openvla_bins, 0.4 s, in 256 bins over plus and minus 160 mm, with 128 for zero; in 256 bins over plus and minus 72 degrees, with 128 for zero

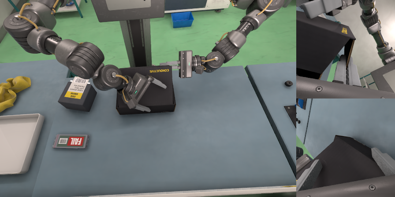R 27 -3 580, 75 29 60, -53 81 27, 106. L 62 -140 619, -100 6 3, -6 -96 -27, 2. Base. Camera 614, -5 -48 -88

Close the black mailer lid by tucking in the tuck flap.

128 128 128 128 128 128 246 127 130 129 131 128 128 0 128 128 128
